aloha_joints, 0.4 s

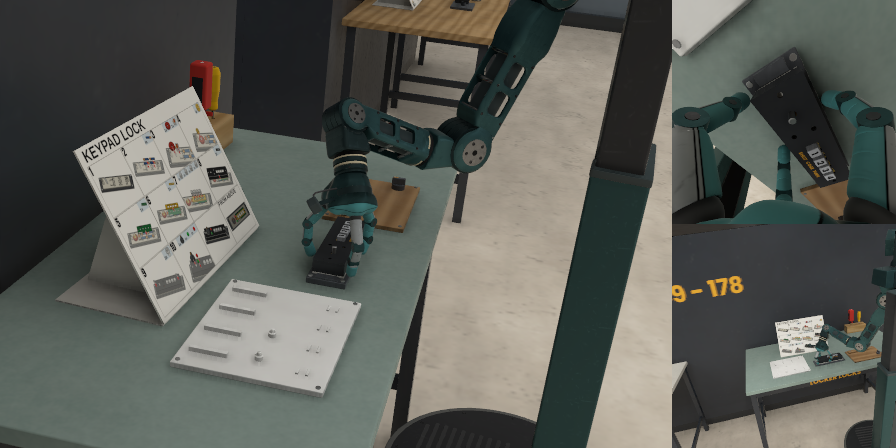R joints -45 18 94 39 -101 110, 321 333 37, 2 -1 -100, 60 -80 2, 92, tips 0 -53 152, 50 29 153, -46 27 153. Torso joints 725. Base. Camera -101 1746 744, 27 -87 -40, -94 -33 9
[-0.785, 0.310, 1.640, 0.683, -1.768, 1.912, 0.63, 0.000, -0.053, 0.152, 0.050, 0.029, 0.153, -0.046, 0.027, 0.153, 0.725, 0.000, 0.000, 0.000]

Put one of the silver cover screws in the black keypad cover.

[-0.784, 0.317, 1.688, 0.692, -1.809, 1.941, 0.61, 0.000, -0.052, 0.152, 0.047, 0.027, 0.153, -0.046, 0.027, 0.153, 0.725, 0.000, 0.000, 0.000]
